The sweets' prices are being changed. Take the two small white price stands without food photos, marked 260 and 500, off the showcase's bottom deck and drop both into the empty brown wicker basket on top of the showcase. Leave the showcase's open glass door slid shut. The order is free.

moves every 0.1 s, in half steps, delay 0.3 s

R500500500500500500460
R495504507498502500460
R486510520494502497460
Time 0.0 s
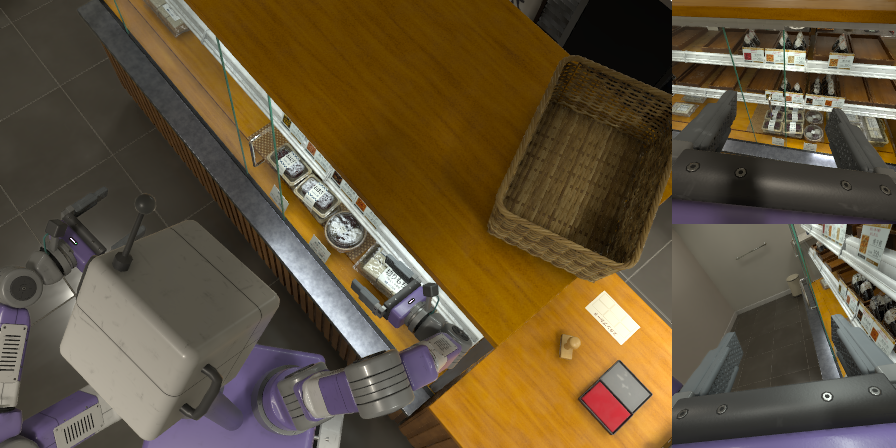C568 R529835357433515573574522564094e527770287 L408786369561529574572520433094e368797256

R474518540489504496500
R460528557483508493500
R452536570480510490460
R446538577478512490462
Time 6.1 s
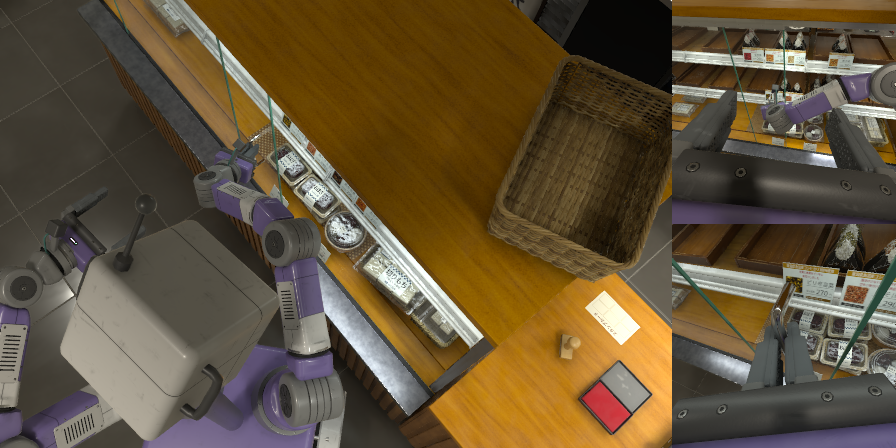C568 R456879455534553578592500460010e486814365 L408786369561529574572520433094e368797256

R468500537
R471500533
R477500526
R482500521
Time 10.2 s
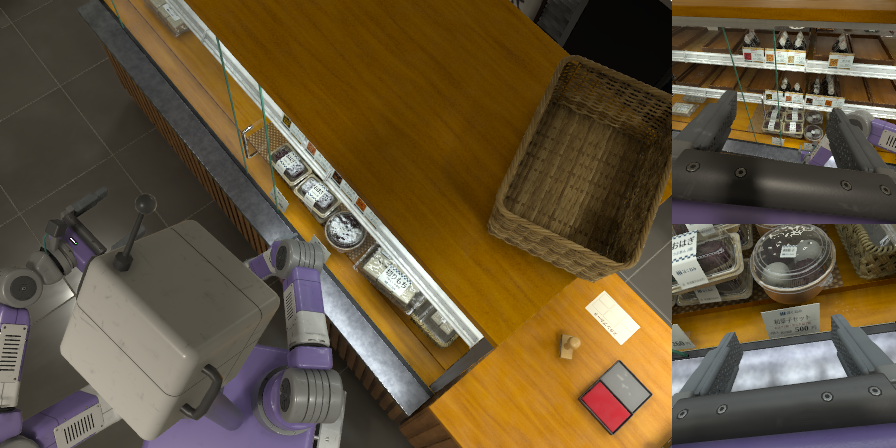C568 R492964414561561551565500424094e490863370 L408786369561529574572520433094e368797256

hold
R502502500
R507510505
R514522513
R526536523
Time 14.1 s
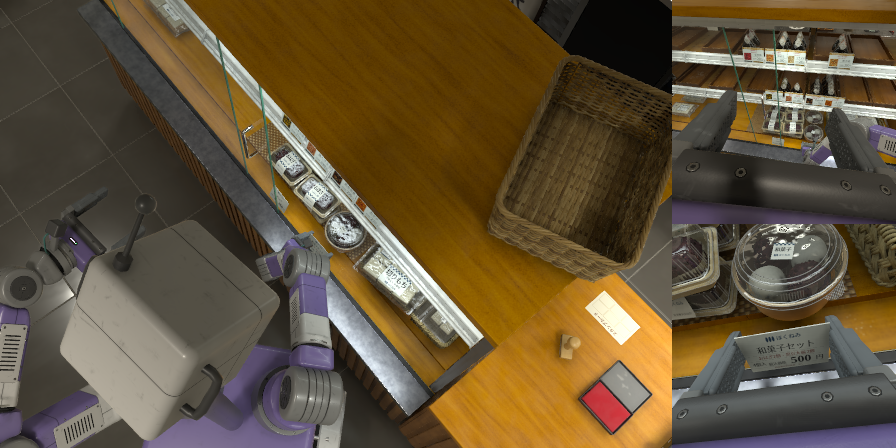C568 R500970420561561551565500424082e493868369 L408786369561529574572520433094e368797256

R491488494
hold
hold
R502498500 L500498500
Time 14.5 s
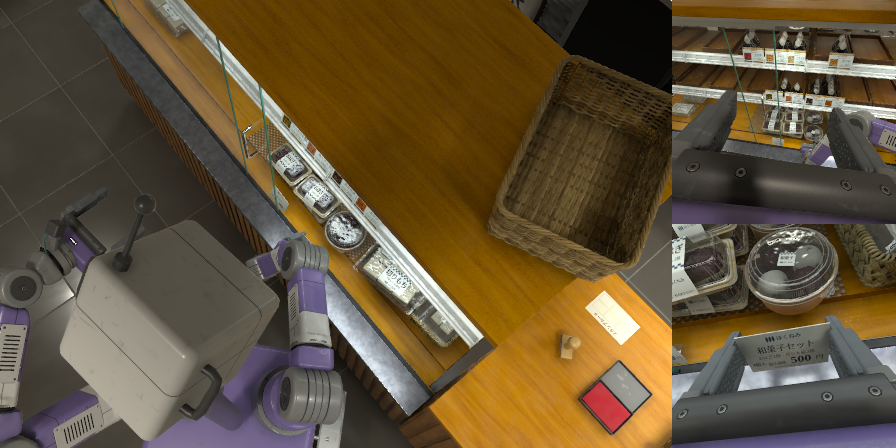C568 R496964417561561551565500424082e492863370 L408786369561529574572520433094e368797256

R500490500e496486499 L500490500e500490500
R500474500e496472499 L500476500e500474500
R500460502e500458500 L500460500e500460500
R500452500e502452502 L500450500e502454502
R500452500e502452502 L500452500e502456502
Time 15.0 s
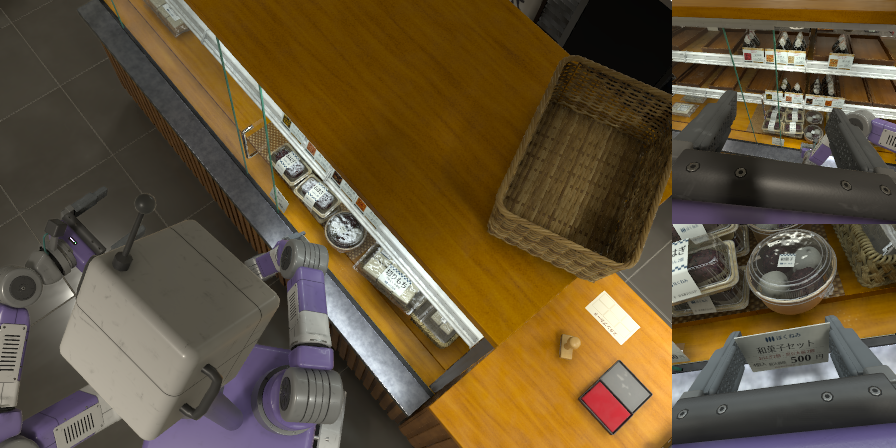C568 R495961417561561551565500424082e492859370 L408783369561529574572520433094e368795256

R500458500e502456500 L500458500e500460500
R500462500e500460500 L500460500e500460500
R500468500e498468498 L500468500e498464498
R500482500e498482498 L500484500e496476497
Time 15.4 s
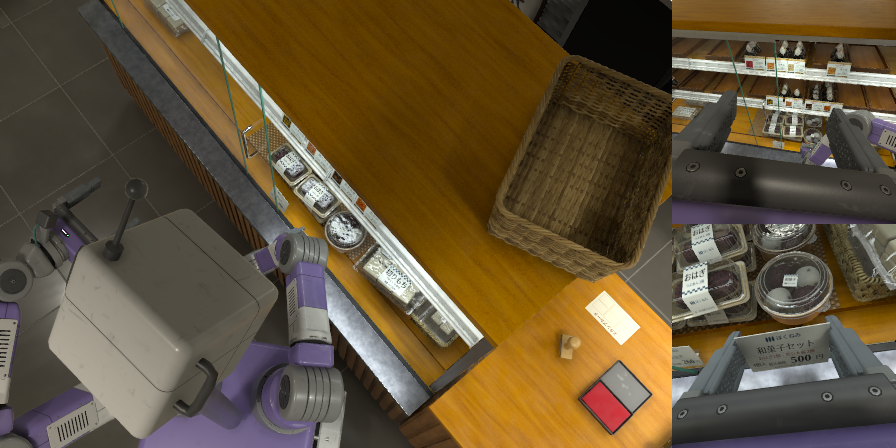C568 R496952417561561551565500424082e492849370 L408774369561529574572520433094e368785256

Re500494498
hold
R500500500
hold
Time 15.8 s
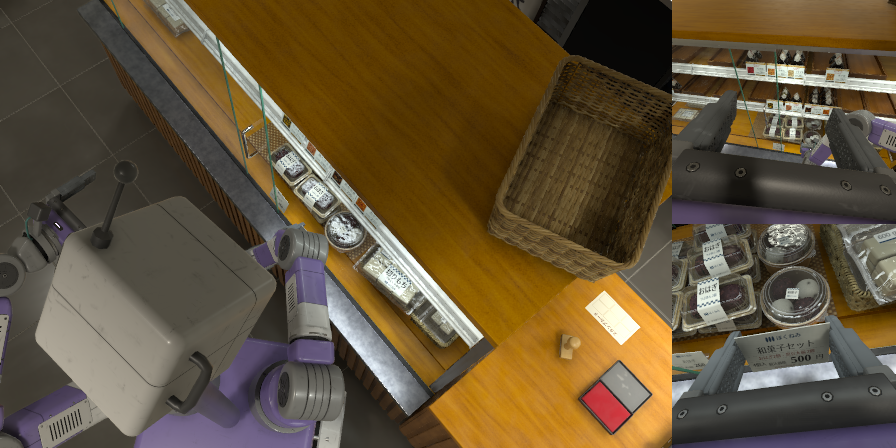C568 R496946417561561551565500424082e492845370 L408768369561529574572520433094e368779256

hold
R498486500
R494470499500500502500
R490446498
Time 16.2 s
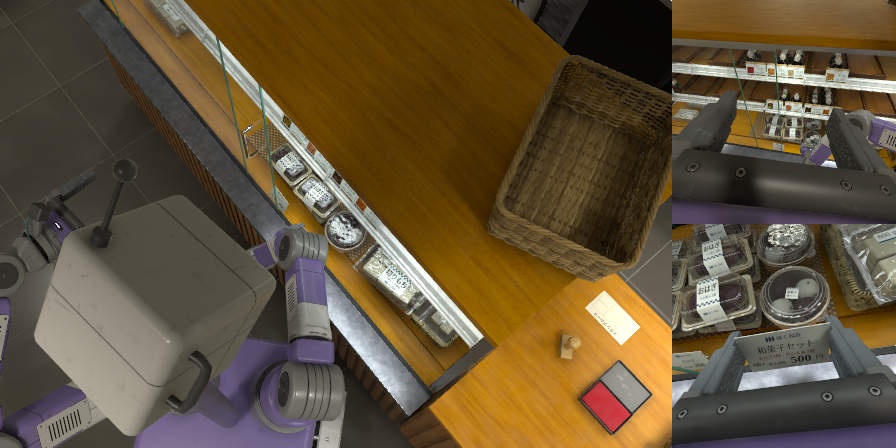C568 R496946417561561551565500424082e492845370 L408769369561529574572520433094e368780256

R488424498500498502500
R486406497
R485398495
R485396495500498500500
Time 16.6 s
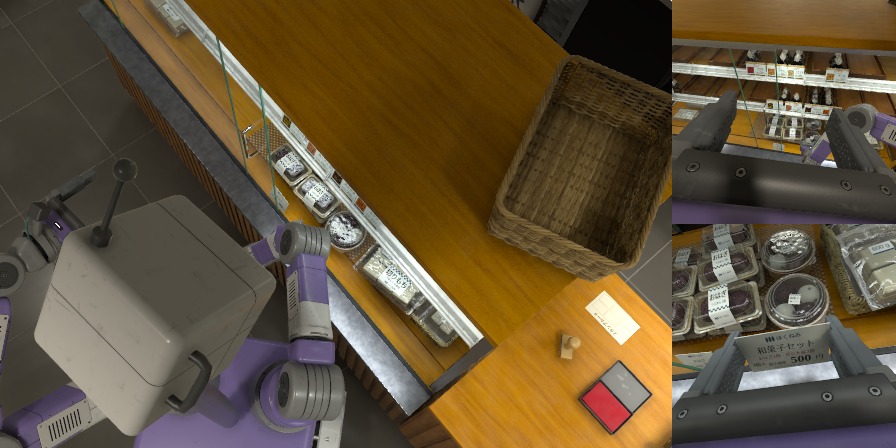C568 R494935416559562552565501424082e494834372 L408768369561529574572520433094e368779256

R485398493500498502500
R485396493500498502500
R483396493500496500500
R483396491500496498500
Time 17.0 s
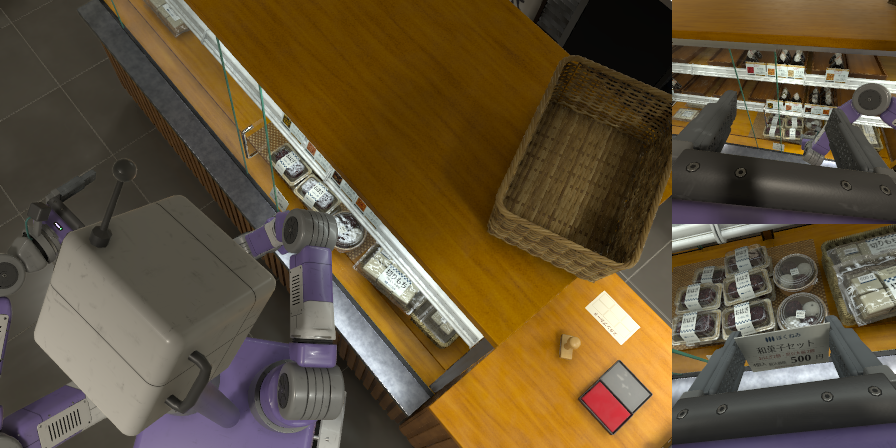C568 R490909415558563553567502425082e497814371 L408769369561529574572520433094e368780256

R485396491502498498500
R485396491502496500500
R486396489502496498500
R486396487504496499500
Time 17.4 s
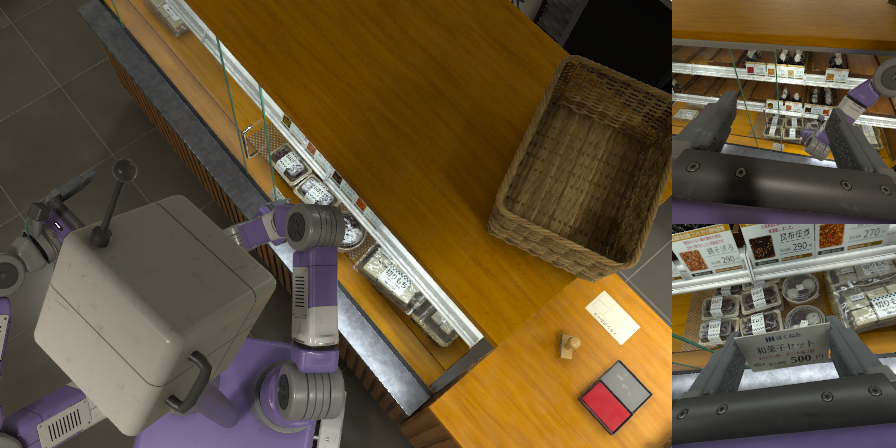C568 R486885413556562555569502428082e499795365 L408768369561529574572520433094e368780256

R484396487504494499500
R487396485504494499500
R487396483504494499500
R489396484505494497500
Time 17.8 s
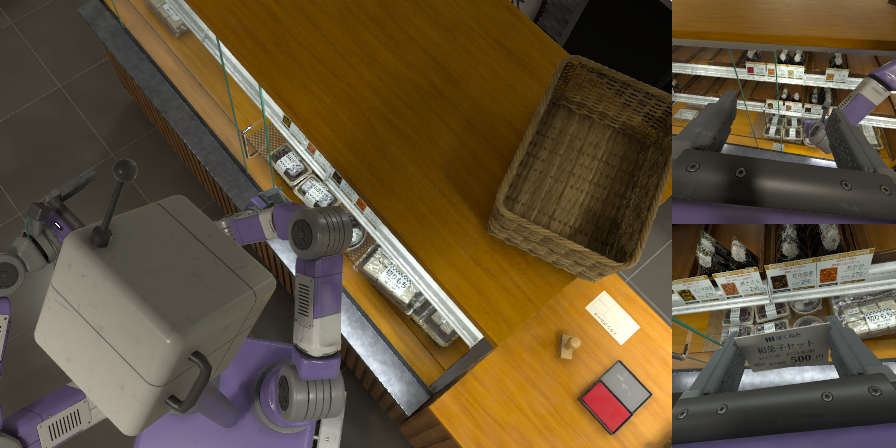C568 R483865410554560559572503430082e502779355 L408768369561529574572520433094e368779256

R491396484507494497500
R491396484507492497500
R493396482507492497500
R496396481509492498500
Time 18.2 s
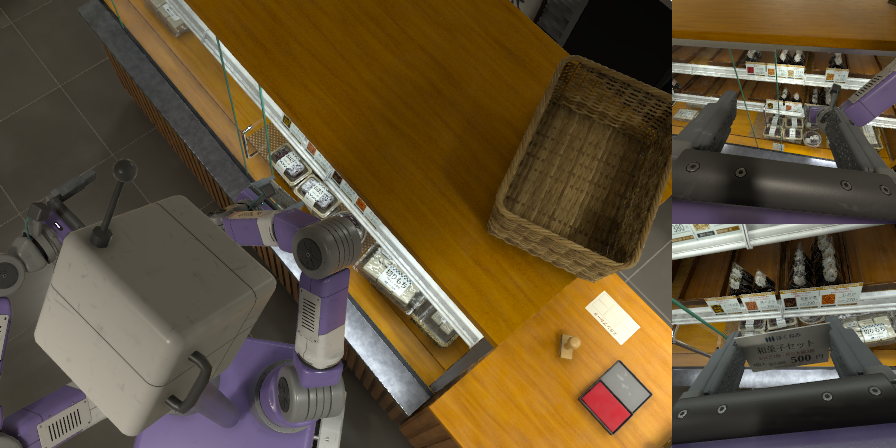C568 R480839406551556565576506435082e505765342 L408768369561529574572520433094e368779256

R498394481509492498500
R501394482509492498500
R507394483509492496500
R515396485509492496500
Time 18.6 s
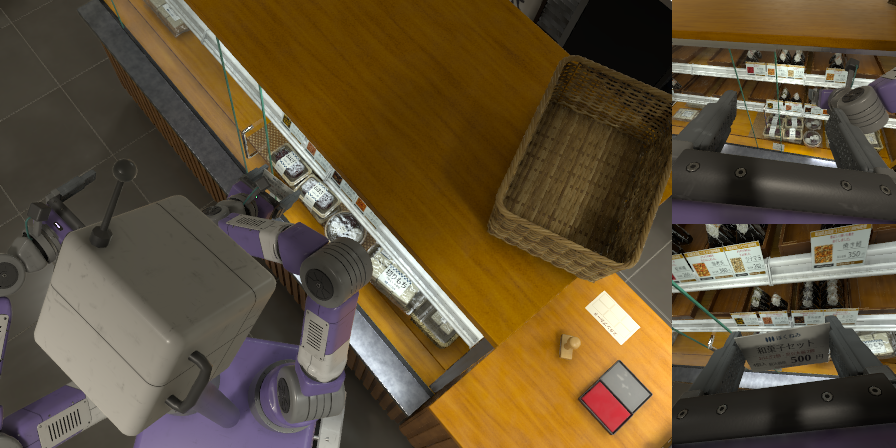C568 R479818402548552570580508440082e510756327 L408768369561529574572520433094e368779256

R523396488509494498500
R532398494509494498500
R539402499507496497500
R548406503505498497500
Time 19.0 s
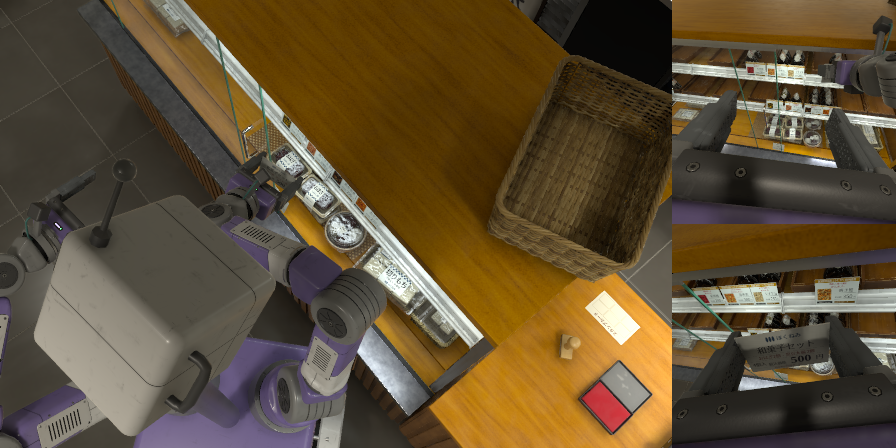C568 R482794399545546576583509445082e515751311 L408768369561529574572520433094e368779256

R556410507
R565416511502500498500
R573424514502502498500
R579430513500504498500
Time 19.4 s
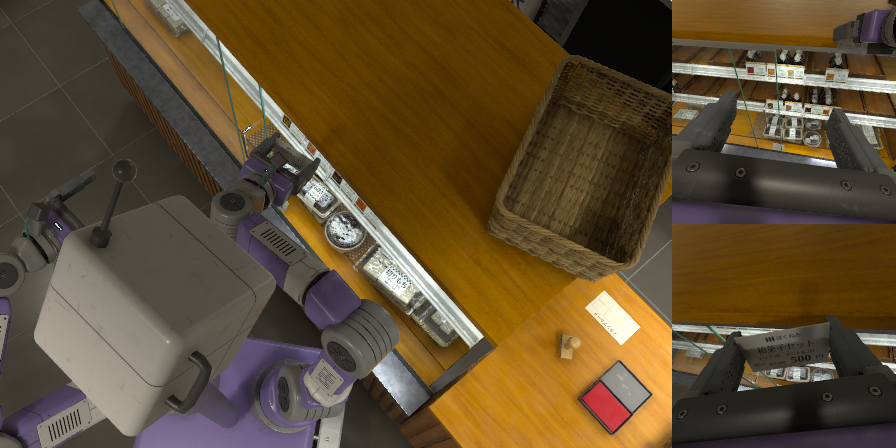C568 R495771399544543579585510447082e519750299 L408768369561529574572520433094e368779256

R583434514499504496500
R587440513498506498500
R591446512498508498500
R594450508498508498500
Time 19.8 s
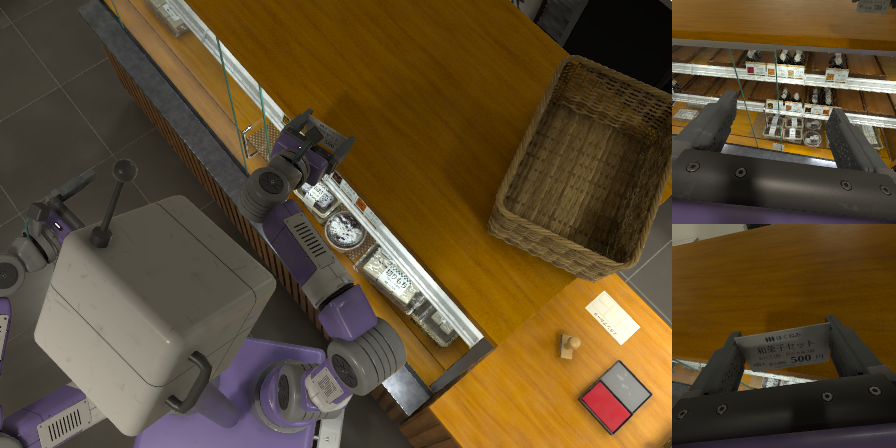C568 R512755402547542578583508445082e521750294 L408768369561529574572520433094e368779256

R597456505498506498500
R598460499498506500500
R599462495498508500500
R600466491500508500500
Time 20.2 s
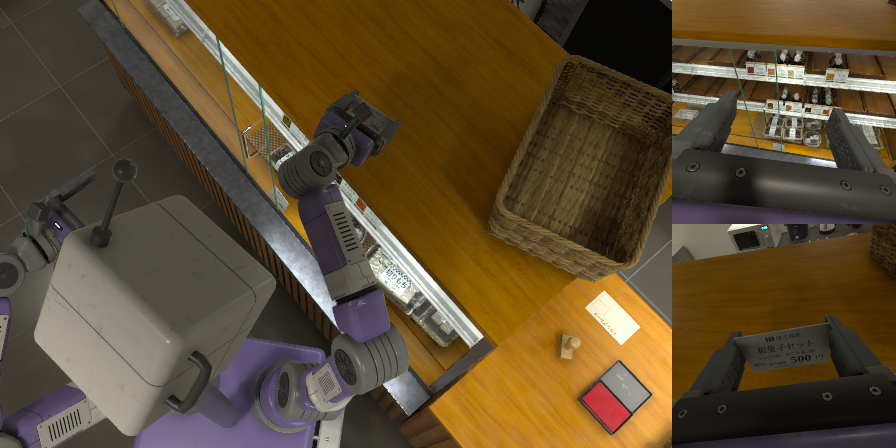C568 R531746404551543575581506441082e522751294 L408768369561529574572520433094e368779256

R601468485500506498500
R602472477498506498500
R601476473498506500500
R601480473498506500500
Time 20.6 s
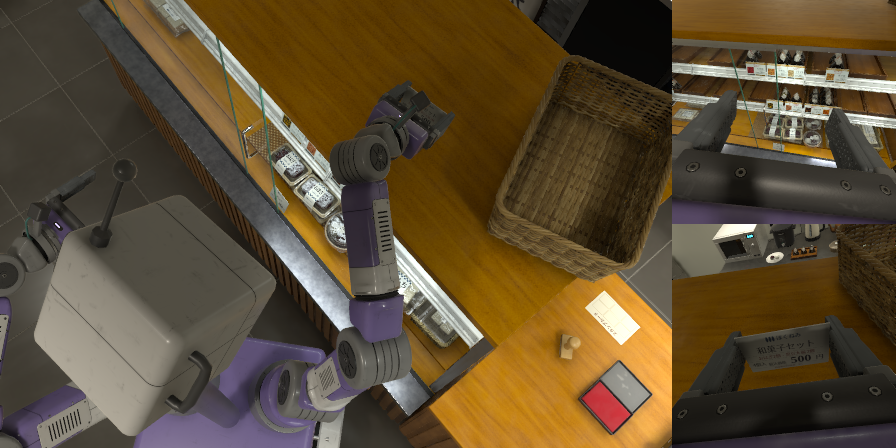C568 R553738402555543571578505437082e524751295 L408768369561529574572520433094e368779256

R601484471498506500500
R600490468498506500500
R599494464498506498500
R599502462496506497500
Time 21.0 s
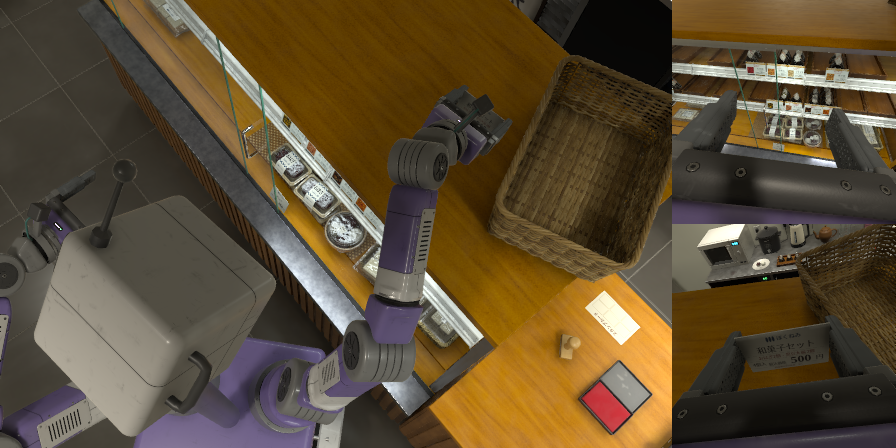C568 R576734395558545568575504434082e526752297 L408768369561529574572520433094e368779256

R601510465496504499500
R598524468494504499500
R593538471490504498500
R584558478486502497500
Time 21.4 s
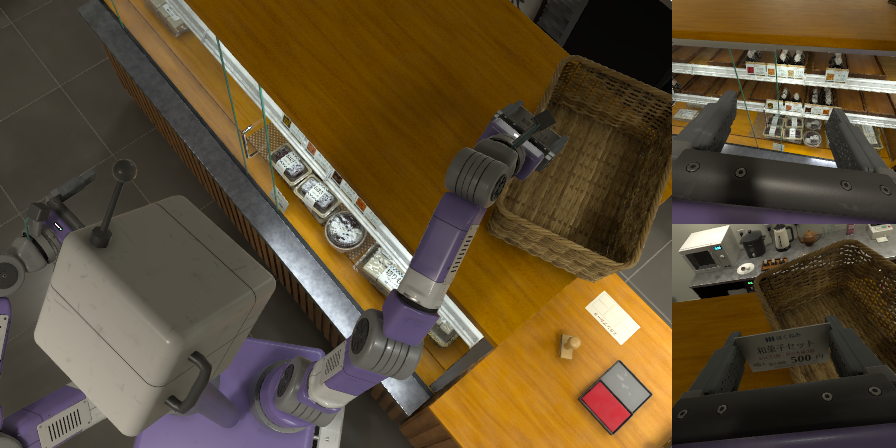C568 R598734387561546565572502431082e530754301 L408768369561529574572520433094e368779256

R572574487484500497500
R556578497486500499500
R538574505488500500500
R525560509492500500500
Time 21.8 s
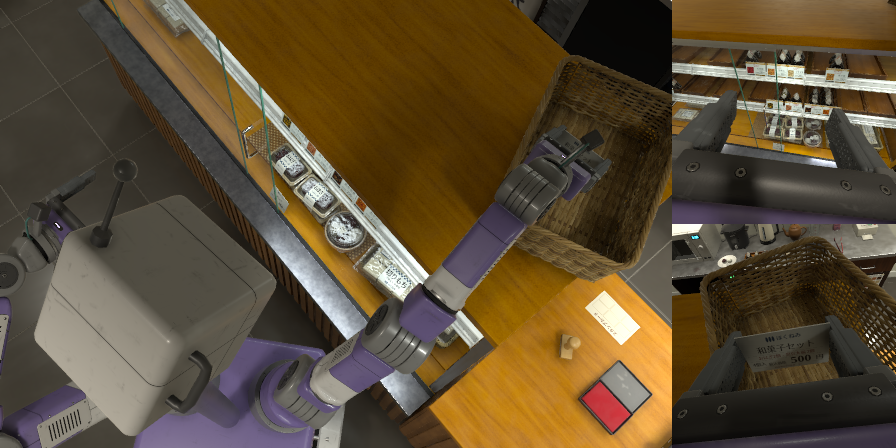C568 R617746382562551559571494430082e535757304 L408768369561529574572520433094e368779256

R515542509494500501500
R507522505
R502508502500500502500
hold
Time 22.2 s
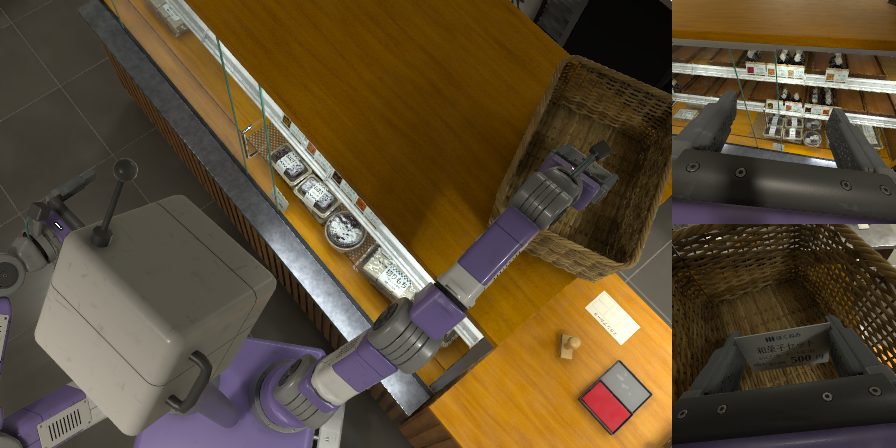C568 R624760383562555556571489431082e537758305 L408768369561529574572520433094e368779256

hold
R500500500500500500511
hold
hold
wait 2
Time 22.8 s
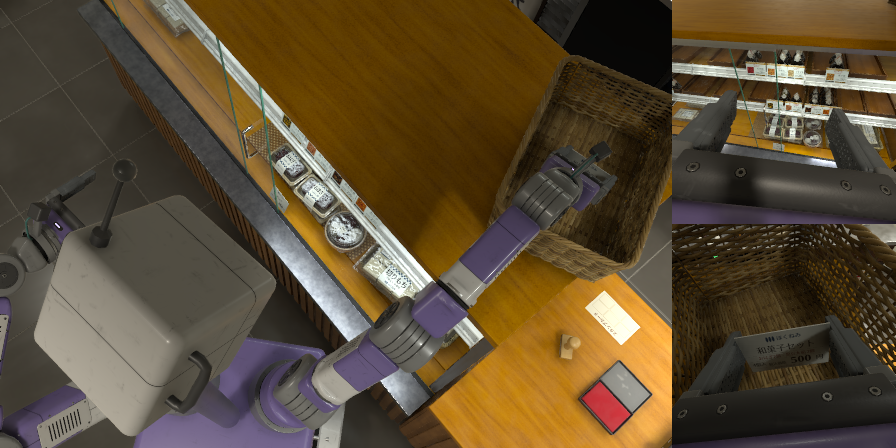C568 R624761384562556556572490431082e537759305 L408768369561529574572520433094e368779256

hold
hold
hold
hold
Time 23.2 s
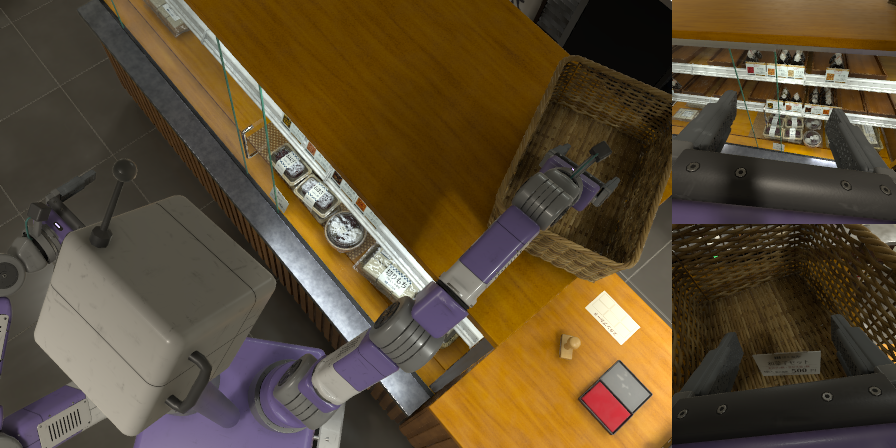C568 R624761384562556556572490431093e537759305 L408768369561529574572520433094e368779256

R494484497
R485464495502498498500
R468442498505498497500
R451426503507498495500
